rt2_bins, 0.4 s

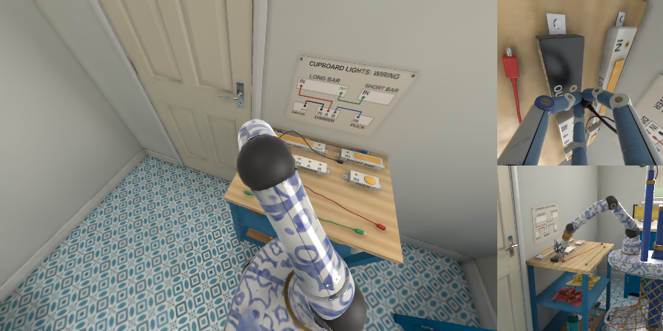R 568 268 60, 55 -21 -81, 69 -44 58, 5, tips 0 -6 144, 12 5 144, -12 5 145. Base. Camera 9 179 659, 55 22 -80, 37 -93 0

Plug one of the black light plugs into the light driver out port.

0 128 129 120 128 129 128 255 128 128 128 128 128 128 128 128 128 128 128 128
